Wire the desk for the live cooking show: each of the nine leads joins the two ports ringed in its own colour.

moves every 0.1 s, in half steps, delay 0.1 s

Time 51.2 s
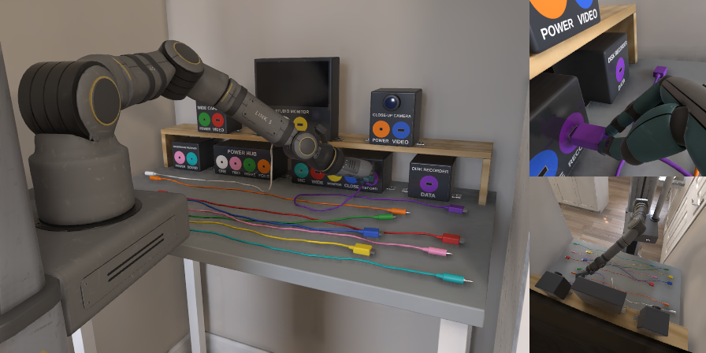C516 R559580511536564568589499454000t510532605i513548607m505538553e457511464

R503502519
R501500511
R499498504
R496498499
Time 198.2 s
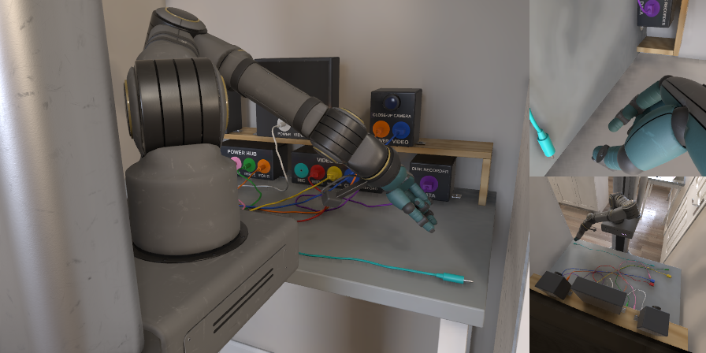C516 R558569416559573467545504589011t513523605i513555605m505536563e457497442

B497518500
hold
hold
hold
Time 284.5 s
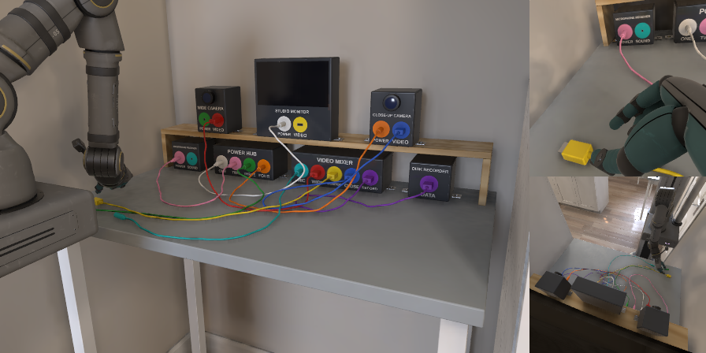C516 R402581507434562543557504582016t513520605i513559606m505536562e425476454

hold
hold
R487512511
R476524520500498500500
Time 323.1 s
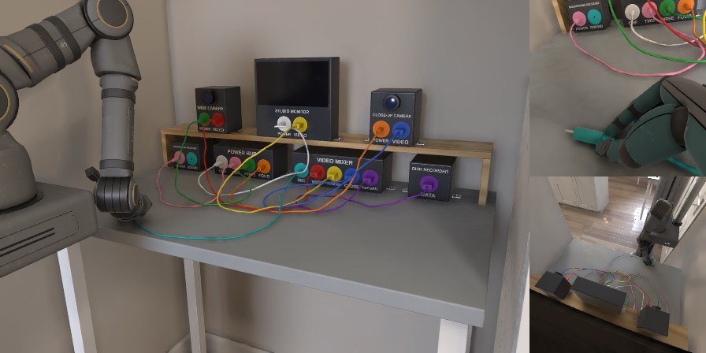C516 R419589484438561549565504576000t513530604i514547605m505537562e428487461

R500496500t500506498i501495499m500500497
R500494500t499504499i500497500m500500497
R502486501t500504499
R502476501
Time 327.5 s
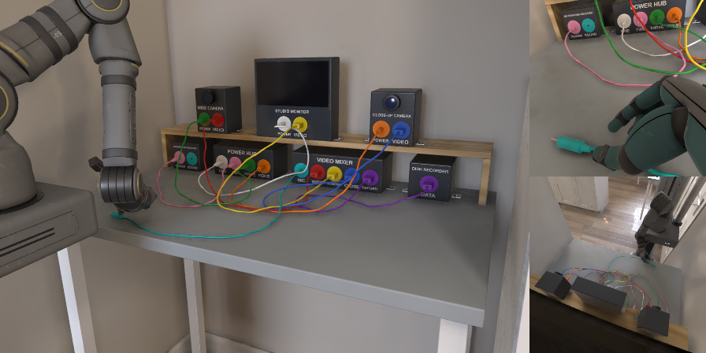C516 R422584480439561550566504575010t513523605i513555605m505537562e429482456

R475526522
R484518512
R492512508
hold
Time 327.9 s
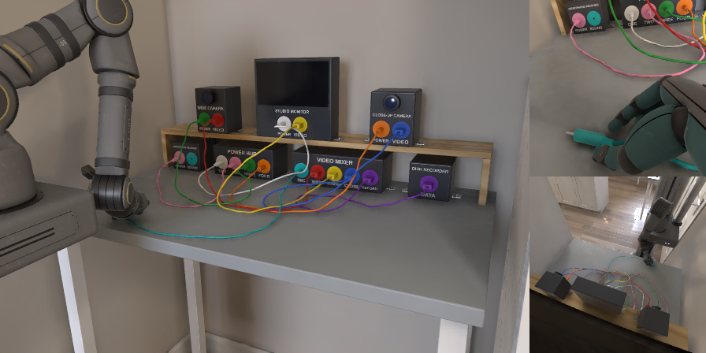C516 R417588484439561551566504575010t513523605i513555605m505537562e428486460

hold
hold
Rt500504500i500499500
Rt500506500i500496501
Rt500506500
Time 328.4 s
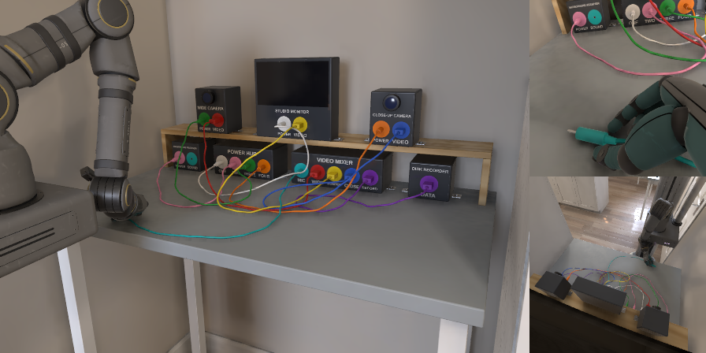C516 R417589484440561551566504575008t513525605i513554605m505537562e428486460

Rt500506500i500495500
Rt500505500i501492500
Rt500501499
Rt500504498i500494497
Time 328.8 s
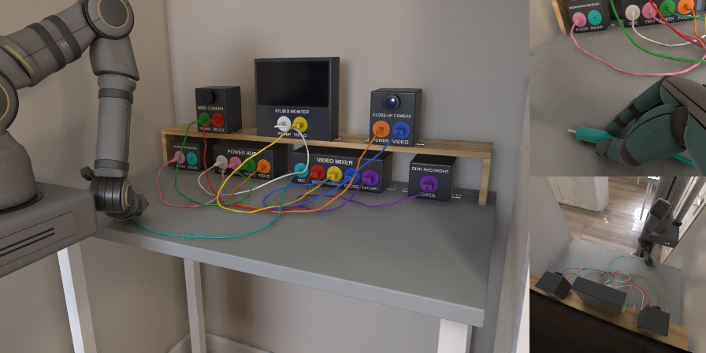C516 R417589484440561551567504575001t513530605i514550607m505537562e428486460

Rt501508497i501492496m500500497
Ri501495497
R502496499t500509498i501494498e493498504
R502490501t500506499i500496499m500500497
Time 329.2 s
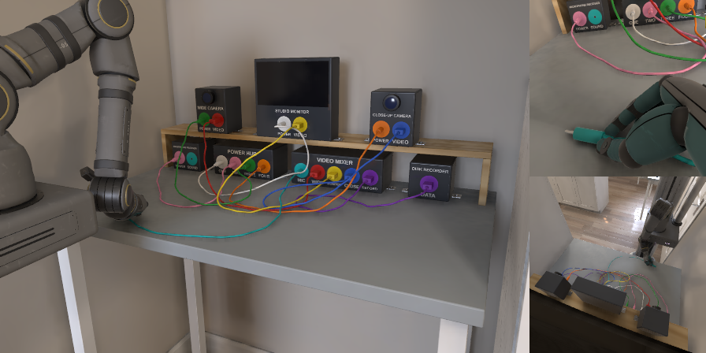C516 R417589484439561551566504575000t513531604i514547605m505537560e428486460

R502480501t500505499
R500472500
R500470500
R500474500
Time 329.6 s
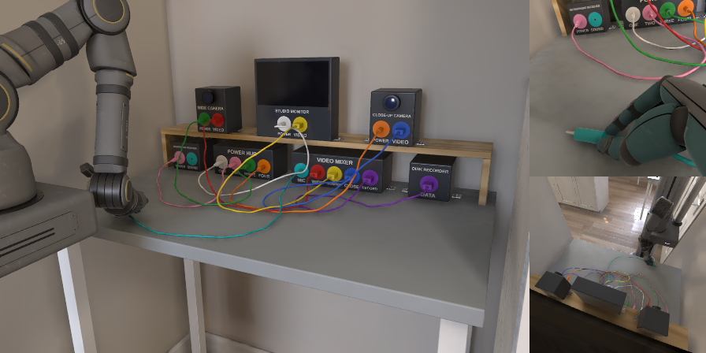C516 R417587484440561551566504575000t513532605i513548606m505537557e427484460

R500480500
hold
R502492501
hold
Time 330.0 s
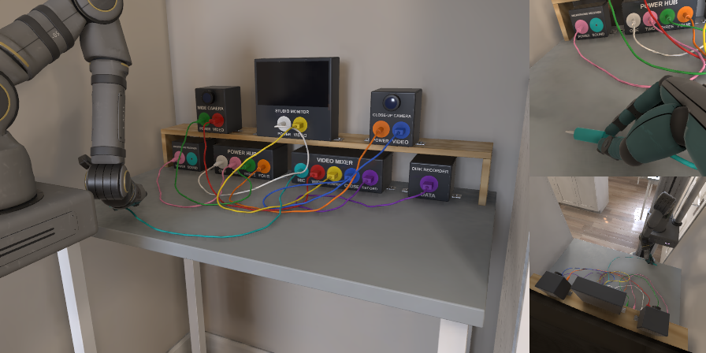C516 R417583484440562551566504575000t513532605i513548606m505537557e425480458

hold
hold
R492486535508508502500
R484472572517516505500
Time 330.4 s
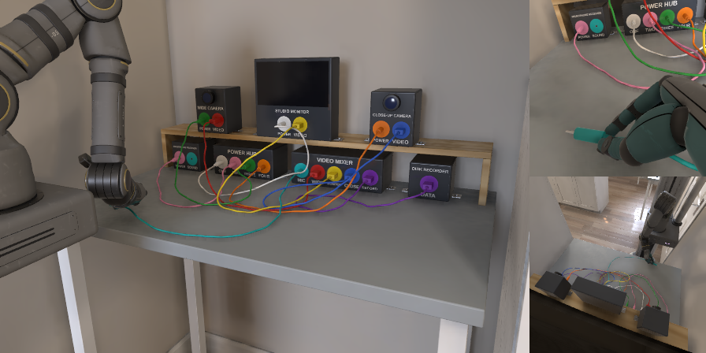C516 R417583485440561551567504574000t513532605i513548606m505537557e425479458

R476462599523522507500
R476460607523526507500
R481462605520528510500
R486468600517532513500
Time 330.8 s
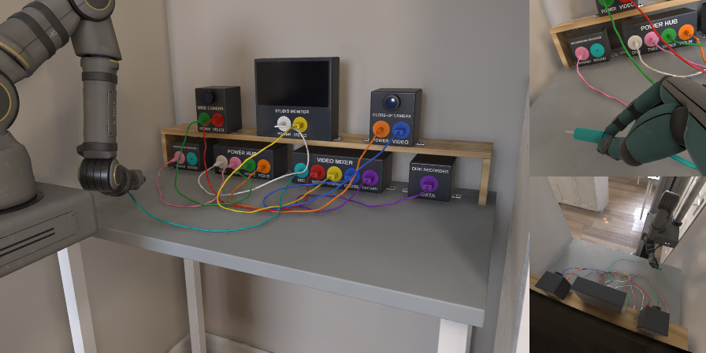C516 R413577501445553565575498566000t513532604i513548606m505537557e421478459

R494476594514534516500t501506498i501493498
R502482590509536519500t501505498i501494498
R509486586507538521500m500500499
R514490583504542524500t501506498i501493498
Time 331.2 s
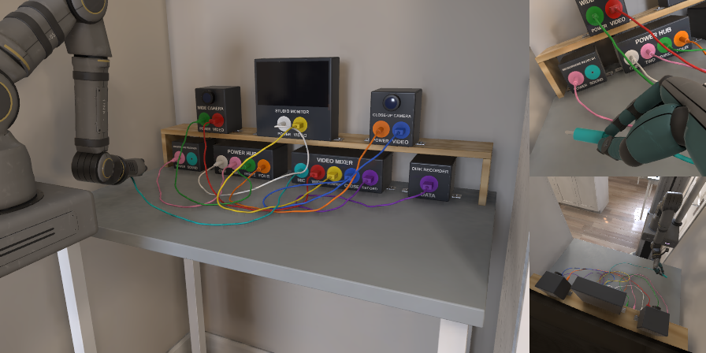C516 R413572519456542579588503548000t513532604i513548606m505537557e417477461

R517492580502542523500t501507498m500500498e479504515
R519494580501542525500t501508498i501493498e477504514
R519494580501542525500m500500498e479508515
R519492580501542525500
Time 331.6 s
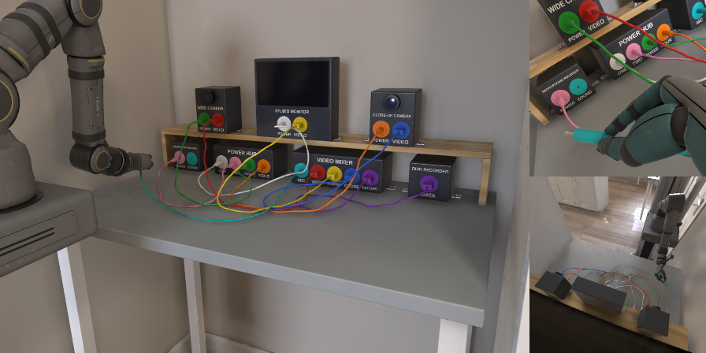C516 R416571533471535589595515525000t513532604i513548606m505537555e413478463

R517492580501542525500
R519494580499542525500
R519496578499542525500
R522502575495542524500
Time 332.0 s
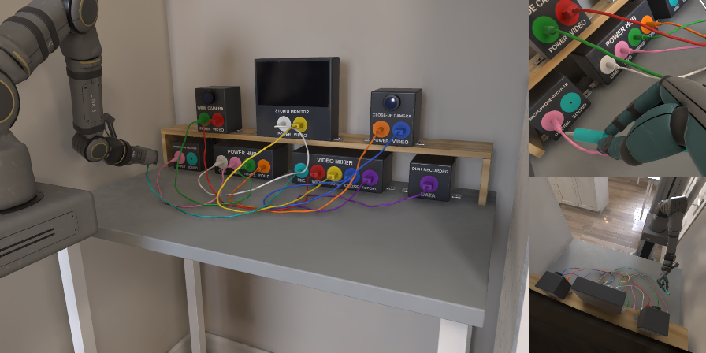C516 R420570547488532594596529502000t513532604i513548606m505537554e411481466

R525508572492540523500
R531516567487540523500
R536526562483538522500
R540532557479536523500
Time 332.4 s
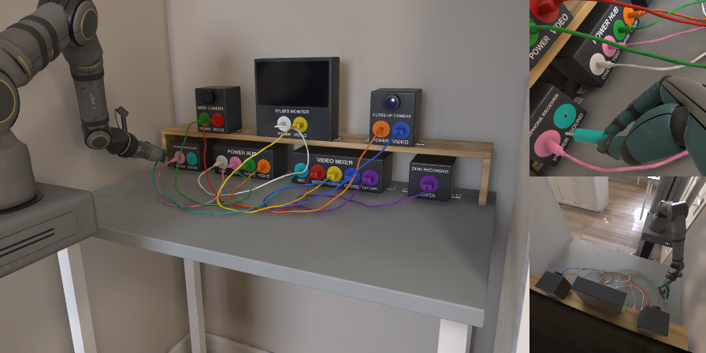C516 R425572559505538592589541478000t513532604i513548606m505537554e409487470

R542536556479532521500
R541536555481526517500
R534530547486518513500
R527522537
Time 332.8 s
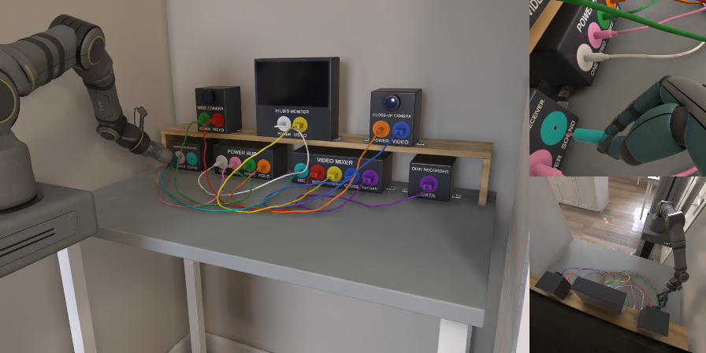C516 R431579568515549586579546460000t513532604i513548606m505537554e410499475

R518512524t501506498
R510506515t501504499i501495499m500500501
hold
Ri501495498m500500502
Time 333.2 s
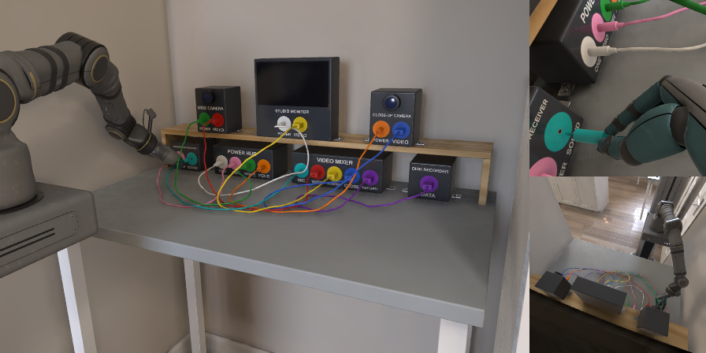C516 R434581571516550585578546458000t513532605i514548606m505537555e409505476

hold
hold
hold
R505498505495504503500
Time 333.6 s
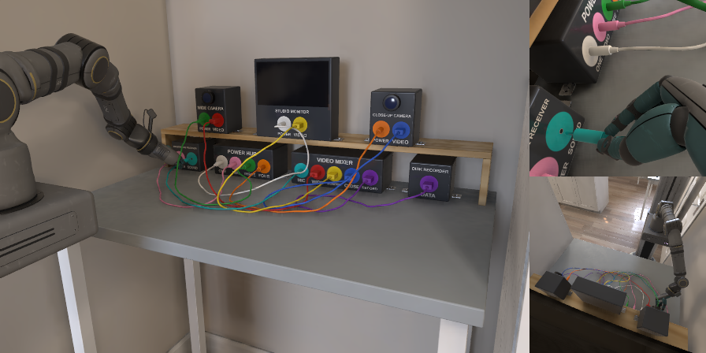C516 R434581571516550585578546458000t513532605i514548606m505537557e409505476

R506498510490506506500
R507498510
R507498510495504503500
R507498510
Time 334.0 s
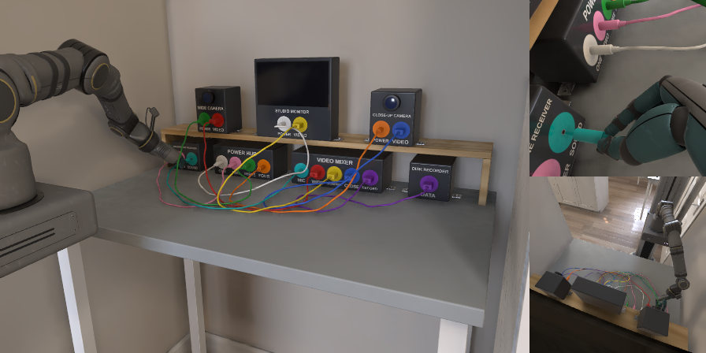C516 R434581573517554582576546454000t513532605i514548606m505537557e409507477

R507498512
hold
R505498505
hold
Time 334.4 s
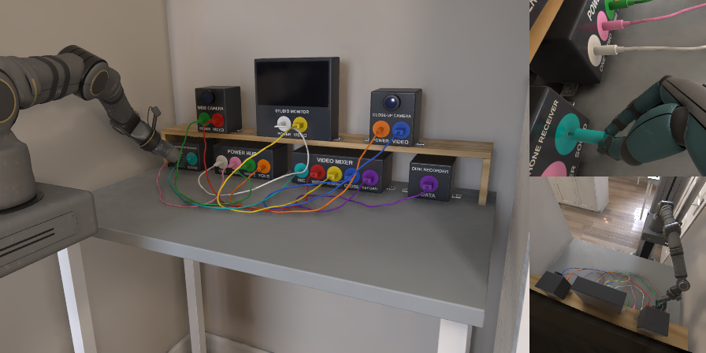C516 R435580574518555582575546453000t512532605i514548606m505537557e408510477

Rt502506498i501494499
Rt502507497i501493498
Rt502508498m500500499
Rt502508498i501491497m500500498
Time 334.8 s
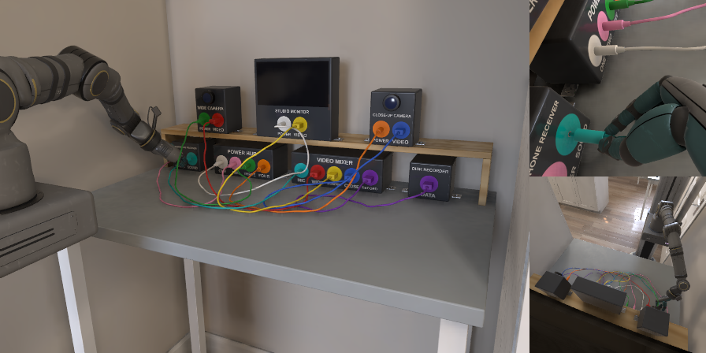C516 R435581574518554582575546453000t512532604i513548606m505537557e408511477

R504498509t503512496i502487495
R508498517t503513495i502486495m500500498
R511498526t503514495m500500498
R513498529t503513495
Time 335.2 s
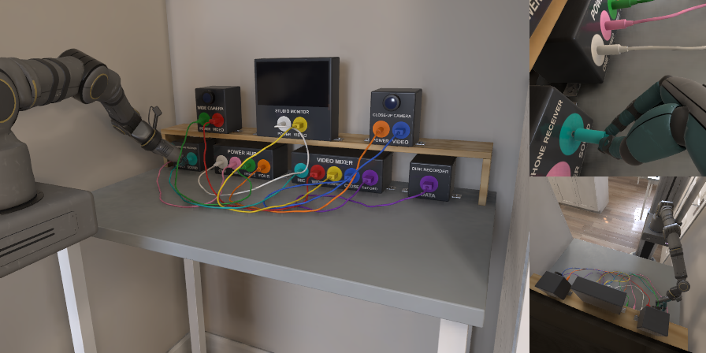C516 R436581576518555582575546453000t512534604i513548606m505537554e407513478

R513496527t504511496
Rt502509497i502488496
R506500514t502505499i502491497m500500501
R505500505
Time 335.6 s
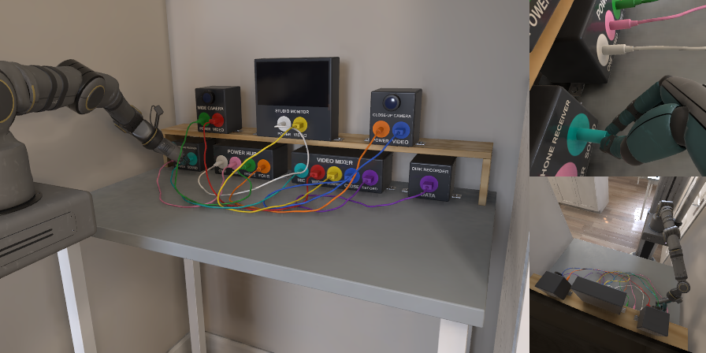C516 R436580577518555581575546452000t511534604i513549606m505537553e406517478

R502500499m500499503
R502500494
R502500494
hold
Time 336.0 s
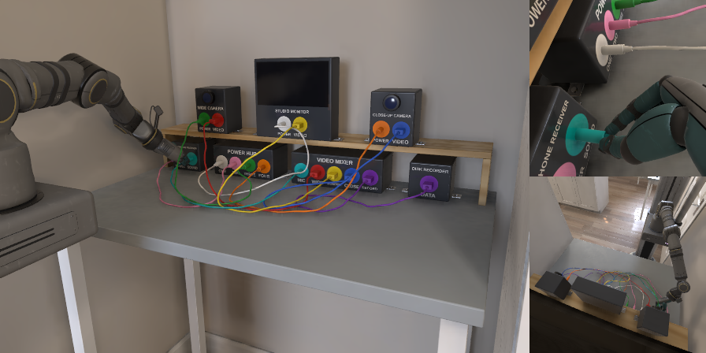C516 R436580577518555582575546453000t512533605i514549606m505537556e407514478

Rt501507497i501491497
Rt501509497i501490497
Rt501508497i501492497m500501499
Rt500506498i501493498
Rt500505499i501495499
R499498498t500502500i500499500m500499500
R499496496t500499500i500501500m500499501
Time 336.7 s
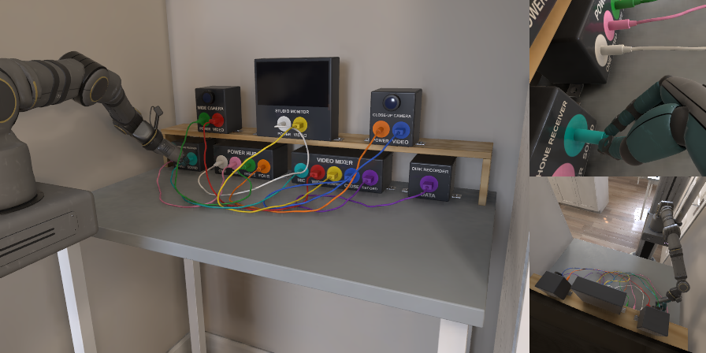C516 R436580576518554582575546453000t512532605i513548606m505537555e408513478

R499496496
R496490491t500498499i500502499
R489470478t500497500
R482446462t500494500i499506499m500500501
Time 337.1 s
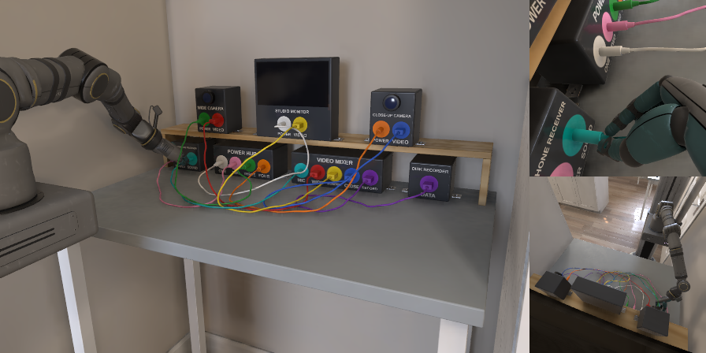C516 R435579575518554582575546453000t512530604i513550605m505536556e409510477

R473428442t500489500i499510500m500499503
R467422424t501485500i500514500m500500504
R463420411t501487500i500511500m500500504
R462422400498500499500m500501503
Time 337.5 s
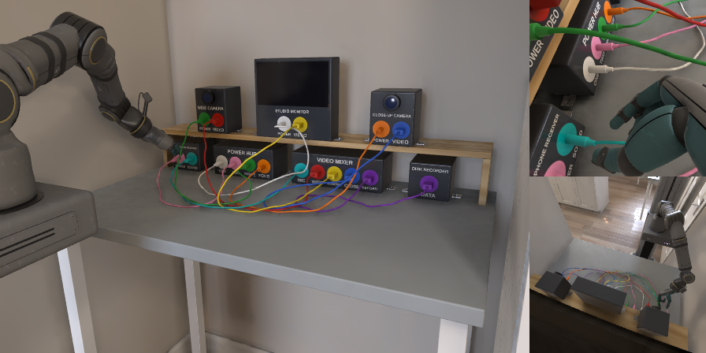C516 R431568566517554582576546454018t512518605i513561605m505536560e411495473

R466424399497500497500
R475426404494498492500
R488428416490498485500
R502430426486498477500
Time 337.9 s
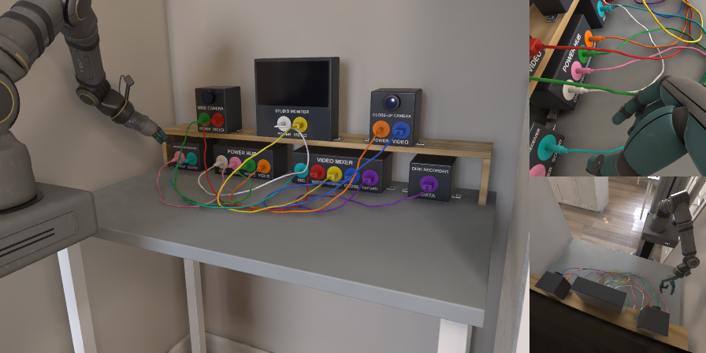C516 R425554548519555581578542453026t513513605i513566605m505537562e409473460

R516432436482496470500
R526432445477494464500
R533432449475494462500
R534436453475496462500
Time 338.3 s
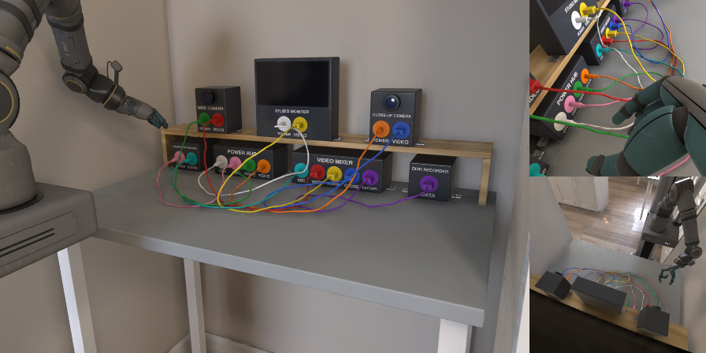C516 R429543538527560575585521452026t513513605i513566605m505537562e406465453

R530448461480496467500
R523460471486496475500
R516476482492498483500
R509486490494500490500
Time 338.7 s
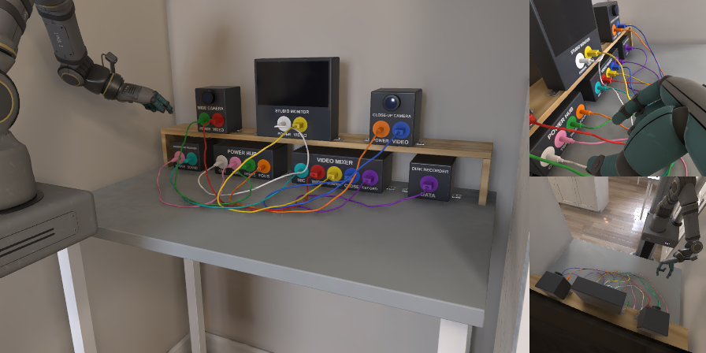C516 R433536532535561571588502453026t513513605i513566605m505537562e404462449

hold
R502496499
hold
hold
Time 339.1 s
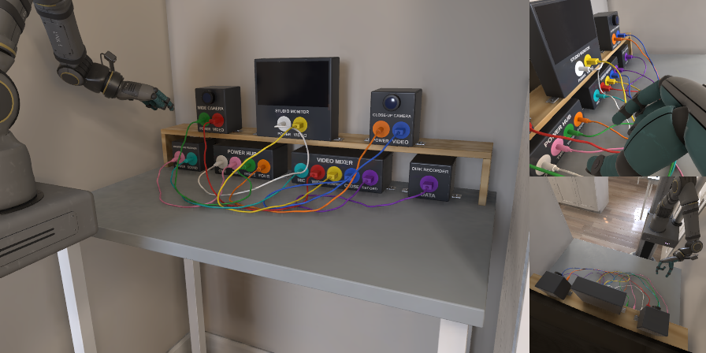C516 R434535532537562569588500453026t513513605i513566605m505537562e404462448

hold
hold
hold
hold
